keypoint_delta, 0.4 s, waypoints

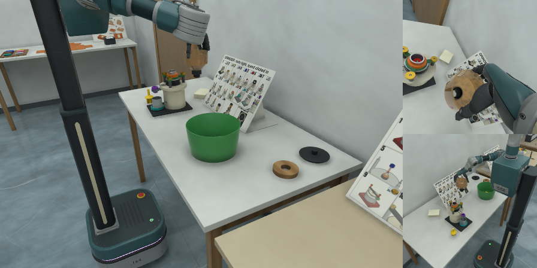R -37 270 1280, 0 100 -2, 49 2 87, 96, tips 16 -15 122, 21 110 122, 4 106 125, -12 102 122, -28 98 106. Base. Camera 1333, -2 48 88, 100 4 0

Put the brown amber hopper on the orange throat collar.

R431473569534500493464499510t497516503i499483505m501488501r500495501l500501499 B500500500
